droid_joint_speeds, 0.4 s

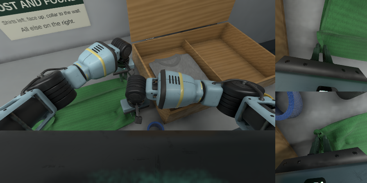R joints 78 13 -89 98 61 -85 65, 377 15 17, 0 5 -100, -35 94 5, 13. L joints 80 4 -69 47 56 -87 60, 585 80 15, -1 5 -100, -34 94 5, 12. Torso joints 474. Base. Head 0 57. Camera 136 -1 580, 54 0 -84, 0 -100 0

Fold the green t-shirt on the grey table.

[-0.01, -0.04, 0.00, -0.01, -0.01, 0.00, 0.02, 0.92, -0.02, 0.05, 0.01, 0.07, 0.01, -0.02, 0.00, 0.93, 0.000, 0.000, 0.000, 0.000, 0.00, 0.00]
